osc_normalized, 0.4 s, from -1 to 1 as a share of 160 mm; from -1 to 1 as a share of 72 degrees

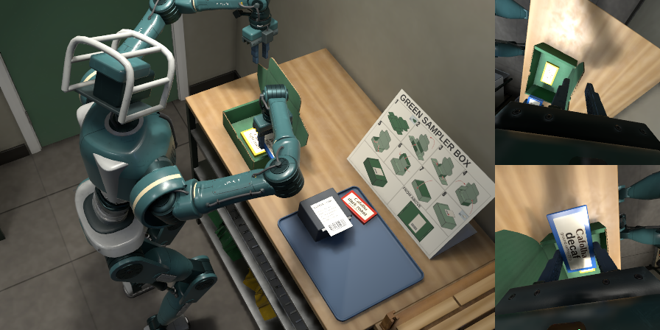R 445 -82 125, 1 0 -100, -100 4 -1, 56. L 537 165 232, -1 -14 -99, 97 22 -4, 30. Base. Camera -161 -985 1490, 30 51 -81, 88 -47 3

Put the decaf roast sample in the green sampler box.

[0.003, 0.449, -0.020, 0.000, 0.000, 0.000, 0.17, 0.000, 0.000, 0.000, 0.000, 0.000, 0.000, 0.45, 0.000, 0.000, 0.000]
